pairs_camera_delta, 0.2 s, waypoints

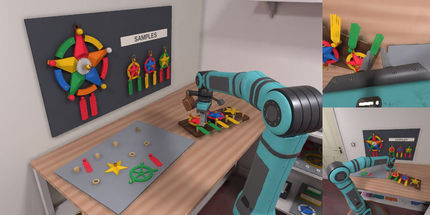R 211 73 1238, 1 90 44, -42 41 -81, 26. Camera 708, -1 -90 -44

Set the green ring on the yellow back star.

position x=-44 y=+22 z=-43 rotation rx=-0.6 ry=-8.2 rz=-3.8
